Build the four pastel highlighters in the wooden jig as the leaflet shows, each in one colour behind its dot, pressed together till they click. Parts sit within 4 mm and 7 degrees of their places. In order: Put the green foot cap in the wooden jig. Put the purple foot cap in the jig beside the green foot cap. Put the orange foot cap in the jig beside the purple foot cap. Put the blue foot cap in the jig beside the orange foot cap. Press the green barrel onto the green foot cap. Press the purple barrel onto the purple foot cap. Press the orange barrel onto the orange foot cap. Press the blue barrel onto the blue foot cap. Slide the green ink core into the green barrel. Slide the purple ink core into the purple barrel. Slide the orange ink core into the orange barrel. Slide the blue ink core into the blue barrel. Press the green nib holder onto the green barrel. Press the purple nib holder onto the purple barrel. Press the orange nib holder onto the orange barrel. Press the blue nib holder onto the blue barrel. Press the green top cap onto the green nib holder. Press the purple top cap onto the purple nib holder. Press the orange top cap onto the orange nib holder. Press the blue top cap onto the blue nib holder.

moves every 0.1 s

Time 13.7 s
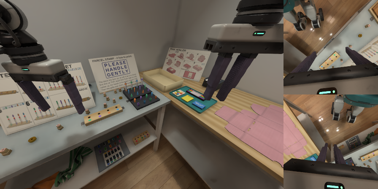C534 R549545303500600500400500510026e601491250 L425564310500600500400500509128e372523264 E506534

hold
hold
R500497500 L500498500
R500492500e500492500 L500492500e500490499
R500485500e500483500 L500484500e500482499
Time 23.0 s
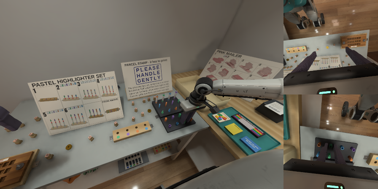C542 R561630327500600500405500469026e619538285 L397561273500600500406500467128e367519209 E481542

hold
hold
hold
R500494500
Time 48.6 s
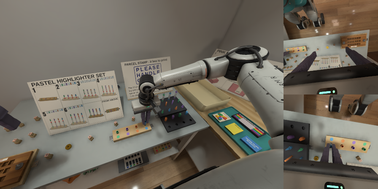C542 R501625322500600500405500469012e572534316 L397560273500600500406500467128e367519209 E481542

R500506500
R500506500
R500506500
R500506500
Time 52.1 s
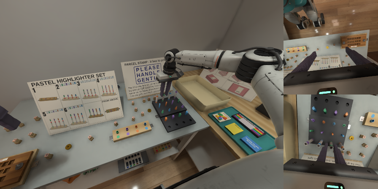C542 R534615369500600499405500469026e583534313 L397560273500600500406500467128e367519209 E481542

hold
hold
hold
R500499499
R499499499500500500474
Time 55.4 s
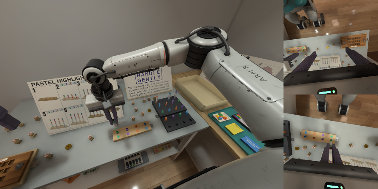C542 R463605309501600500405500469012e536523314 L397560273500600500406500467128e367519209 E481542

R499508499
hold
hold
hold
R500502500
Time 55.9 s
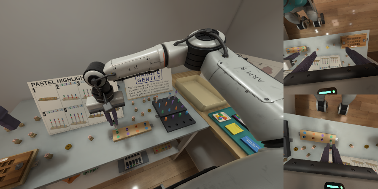C542 R463607309500600500405500469012e536524314 L397560273500600500406500467128e367519209 E481542

R500505500
R500508500
R500510500
R500511500
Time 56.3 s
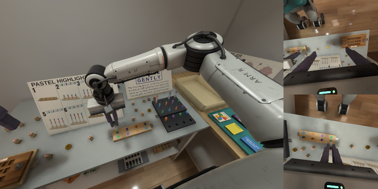C542 R463610309500600500405500469012e536525315 L397560273500600500406500467128e367519209 E481542

R500512500
R500512500
R501510500
R501511500
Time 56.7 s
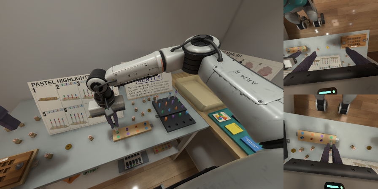C542 R462613309500600500405500469012e535527315 L397560273500600500406500467128e367519209 E481542

R501512500
hold
hold
R500503500
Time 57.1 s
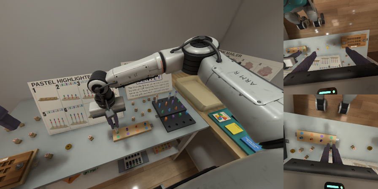C542 R462614309500600500405500469012e535528315 L397560273500600500406500467128e367519209 E481542

R501500500500500500514
hold
R500500500
hold
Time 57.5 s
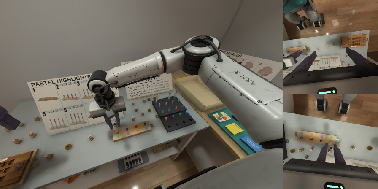C542 R463614309500600500405500469026e535527315 L397560273500600500406500467128e367519209 E481542

R500498500
R500486500500501500500
R501473501500502500500
R508466506500502500500
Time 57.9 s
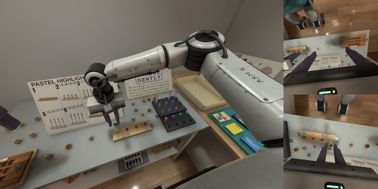C542 R463606309500600500404500470026e536524315 L397560273500600500406500467128e367519209 E481542

R517464512
R528470520499502500500e530483501
R537478526
R542485529500502499500
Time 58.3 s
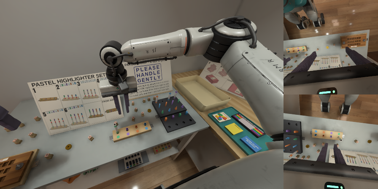C542 R477594319499600499404499473026e550518315 L397561273500600500406500467128e367519209 E481542

R543490530
R544493531500502499500
R544494531
R544496531500502500500e534501494
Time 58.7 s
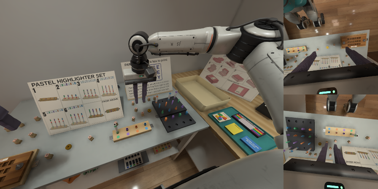C542 R496591333500600499403499475026e567519314 L397561273500600500406500467128e367519209 E481542

R543497531500502500500
R543497531500502499500
R544499531501502499500
R544500531501502499500
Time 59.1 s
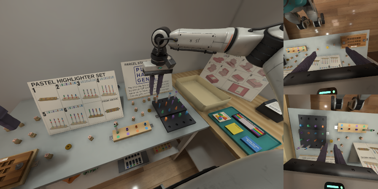C542 R516589347499600500402499479026e581521311 L397560273500600500406500467128e367519209 E481542

R544500530500502499500
R544502530e517503493
R544503531500502500500
R544504531
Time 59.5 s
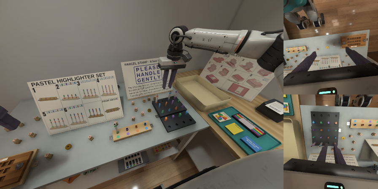C542 R535590361499600499402499481026e589523309 L397560273500600500406500467128e367519209 E481542

R544507531501502499500
R542511530501502499500
R540516528501502499500
R531525522501502499500
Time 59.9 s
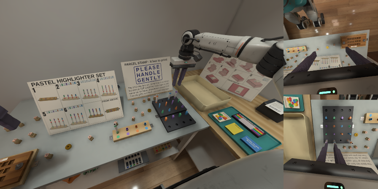C542 R554596373500600499401499484026e591527308 L397560273500600500406500467128e367519209 E481542

R521532515501502499500
R511536508501502500500
R503535503501502500500e499509502
R500527501e499506501
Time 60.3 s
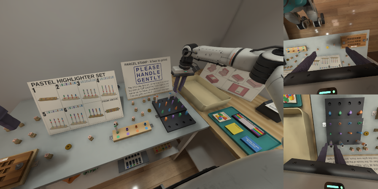C542 R558611376500600499401500487026e591533309 L397560273500600500406500467128e367519209 E481542

R499517500500501500500
R500509499500501500500
hold
hold
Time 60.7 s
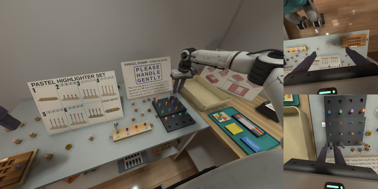C542 R558615376500600500401500488026e591535310 L397561273500600500406500467128e367519209 E481542

hold
R500500501500501500474
hold
R500500500500500500500
hold
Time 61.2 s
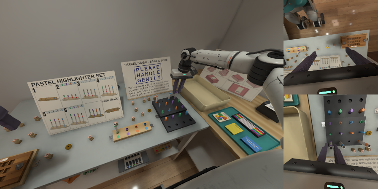C542 R558615376500600500401500488026e591535310 L397561273500600500406500467128e367519209 E481542

R500500500
hold
R500498500
R500487500
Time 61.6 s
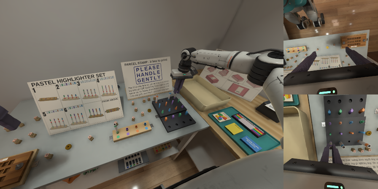C542 R558615376500600500401500488011e591535310 L397561273500600500406500467128e367519209 E481542

R499473500
R498460499
R497453497
R490454492
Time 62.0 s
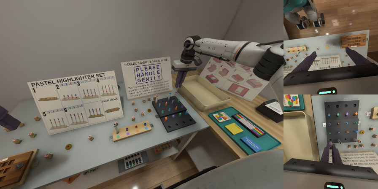C542 R557598376500600500401500488011e591529309 L397561273500600500406500467128e367519209 E481542

R481461486
R471471478
R463480472e498487498
R460490470e496489499
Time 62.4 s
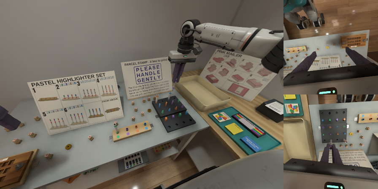C542 R545585367500600500401500488011e591523307 L397561273500600500406500467128e367519209 E481542

R458497468
R458502468
R458504469
R458506468
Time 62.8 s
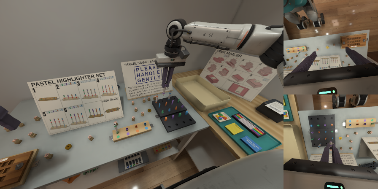C542 R527584352501600500401501488011e587520309 L397560273500600500406500467128e367519209 E481542

R458508468e483495506
R459509469e480495507
R459510469e477497508
R459511469e474498508
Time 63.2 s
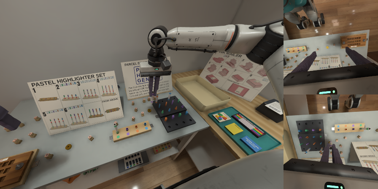C542 R508589338501600500401501488011e578519312 L397561273500600500406500467128e367519209 E481542

R459512469e472499507
R459512469e469500507
R460513469e467500506
R461514470e465503505
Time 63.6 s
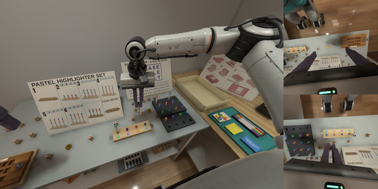C542 R490594324501600500401501488011e564518315 L397561273500600500406500467128e367519209 E481542

R463517472e465504503
R469519478
R478520483
R488519491
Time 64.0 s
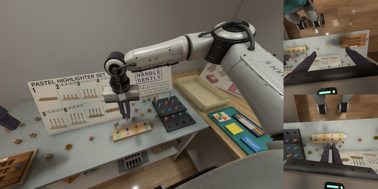C542 R476602314501600500401501488011e550520316 L397560273500600500406500467128e367519209 E481542

R496515498
R500508500
hold
hold
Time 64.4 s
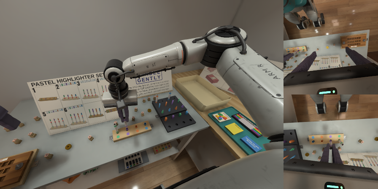C542 R475606313500600500401500488011e549523316 L397560273500600500406500467128e367519209 E481542

R500500500
R500501500
R500503500
R501505500
R501508500
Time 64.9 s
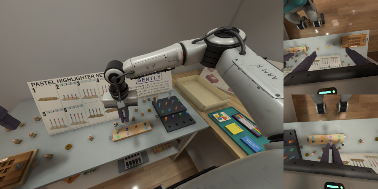C542 R476608313500600500401500488011e549523316 L397560273500600500406500467128e367519209 E481542

R500511499
R500512499
R500511500
R500512500
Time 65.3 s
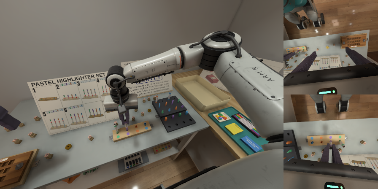C542 R475612313500600500401500488011e548525317 L397560273500600500406500467128e367519209 E481542

R501511500
R501512500
R501510500
R501507500
hold
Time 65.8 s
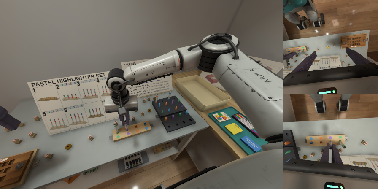C542 R475614313500600500401500488011e548527317 L397560273500600500406500467128e367519209 E481542

hold
R501504500
R501501500499500500515
R501500500
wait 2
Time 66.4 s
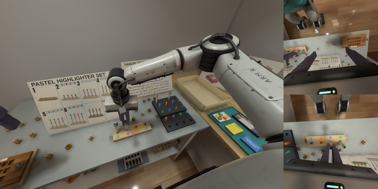C542 R476614313500600499401500488013e548527317 L397560273500600500406500467128e367519209 E481542

hold
hold
R500498500
R500486501500499500500
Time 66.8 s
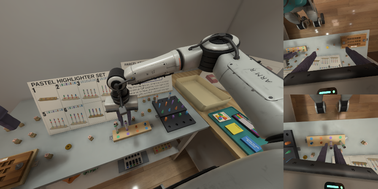C542 R476613313500600499401500488026e548527317 L397560273500600500406500467128e367519209 E481542

R501473503500497500500
R506462507500497500500e510480496
R513458514500498500500e516478495
R521464523500498500500
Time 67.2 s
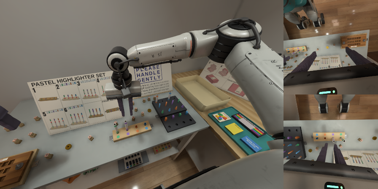C542 R480596318500600500401499484026e553519316 L397560273500600500406500467128e367519209 E481542

R528475531500497500500
R533486537500497499500
R536494539500498499500
R536501539500498500500
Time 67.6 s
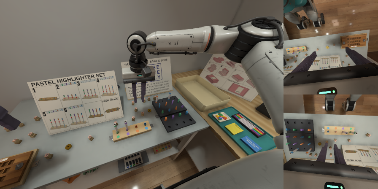C542 R495591334500600499402499480026e566519315 L397560273500600500406500467128e367519209 E481542

R536504540500497500500
R536507540501497499500e518507498
R535509539501498499500e515506498
R535512538501498499500e512509499
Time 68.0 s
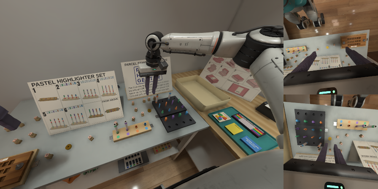C542 R510594352500600499403500476026e575523314 L397561273500600500406500467128e367519209 E481542

R534515537501498500500e509510500
R529521531500498500500
R522526524500497500500
R512531514501497500500
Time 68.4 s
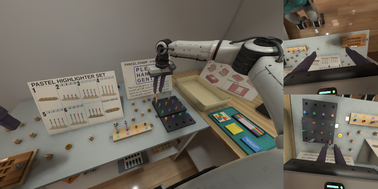C542 R522604364499600499404499472026e577528314 L397560273500600500406500467128e367519209 E481542

R504533505501498499500
R500527500501498499500
R499518500501498500500
R499509499
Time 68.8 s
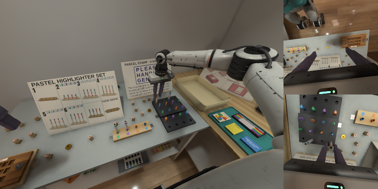C542 R522615365500600499405500469026e577534315 L397560273500600500406500467128e367519209 E481542

hold
R500500500
hold
R500500500500499500474
hold
R500500500500500500500
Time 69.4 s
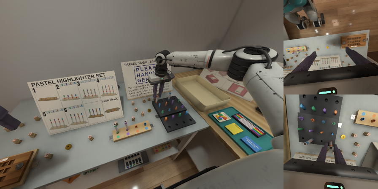C542 R522615365500600500405500469023e577534315 L397561273500600500406500467128e367519209 E481542

hold
hold
hold
R500498500
R500488500
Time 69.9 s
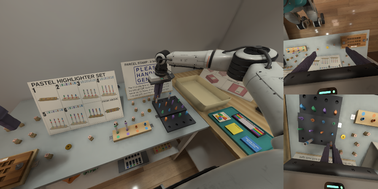C542 R522615365500600500405500469012e577534315 L397561273500600500406500467128e367519209 E481542

R500477500
R499472499
R497473496
R490479487
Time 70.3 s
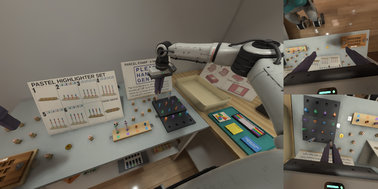C542 R521603364500600500405500469012e578529314 L397561273500600500406500467128e367519209 E481542

R483487476e500489498
R477494467e498490499
R472497462
R471499460
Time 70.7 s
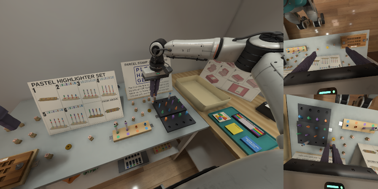C542 R512600350500600500405501469012e577525314 L397561273500600500406500467128e367519209 E481542

R471501460
R471502460
R471502460
R472503461e481495503
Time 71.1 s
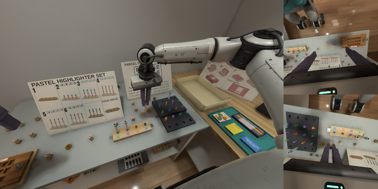C542 R499601332500600500405500469012e571524315 L397561273500600500406500467128e367519209 E481542

R473504463e481493502
R477507469
R483510476
R491512486
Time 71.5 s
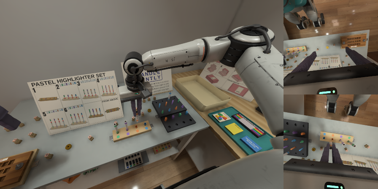C542 R489603319500600500405500469012e563522316 L397560273500600500406500467128e367519209 E481542

R497512495
R499508499
hold
hold
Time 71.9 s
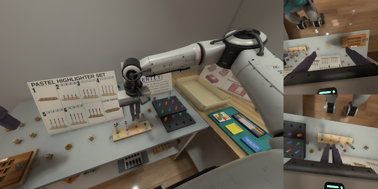C542 R488607317500600500405500469012e562524317 L397560273500600500406500467128e367519209 E481542

hold
R501502501
R501505501
R500508500
R500510500
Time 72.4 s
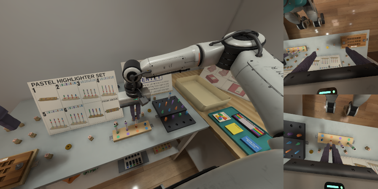C542 R488609317500600499405500469012e562525317 L397560273500600500406500467128e367519209 E481542

R500511500
R500511500
R500512500
R500511500
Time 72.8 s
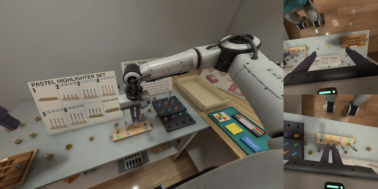C542 R488612317500600500405500469012e561527317 L397560273500600500406500467128e367519209 E481542

R501511500
R501510500
R501507500
hold
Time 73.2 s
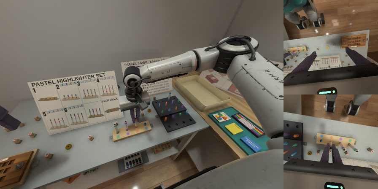C542 R488614318500600500405500469012e561528318 L397561273500600500406500467128e367519209 E481542

hold
R501503500
R501501500500500500514
R501500500
hold
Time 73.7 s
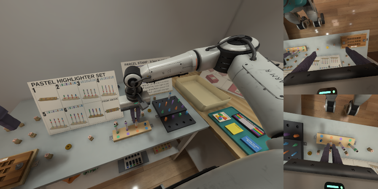C542 R488614317500600500405500469022e561528317 L397560273500600500406500467128e367519209 E481542

hold
R500498500
R500487500
R501474502
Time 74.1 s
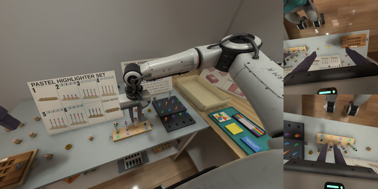C542 R488610317500600500405500469026e562527317 L397560273500600500406500467128e367519209 E481542

R507463507
R514459513e516480493
R522464521
R529472528
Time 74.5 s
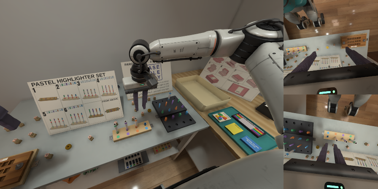C542 R496593325500600500405500469026e569519314 L397560273500600500406500467128e367519209 E481542

R534482533
R537490535
R537496535
R537499536e519503494
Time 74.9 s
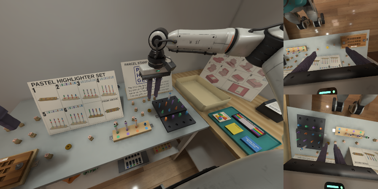C542 R512589340499600499405499469026e581521311 L397560273500600500406500467128e367519209 E481542

R538502536
R538504536
R538507536
R537509535
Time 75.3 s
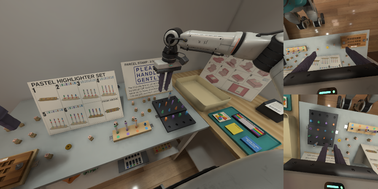C542 R529591356499600499405499469026e587524310 L397560273500600500406500467128e367519209 E481542

R537512535
R535517533
R530525529
R524532523e498511503
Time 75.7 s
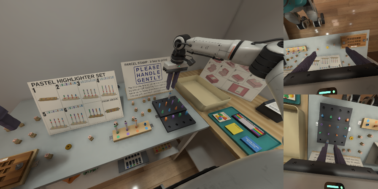C542 R543601370499600499405499469026e589529310 L397560273500600500406500467128e367519209 E481542

R514534513
R505532505
R501526501
R500517500
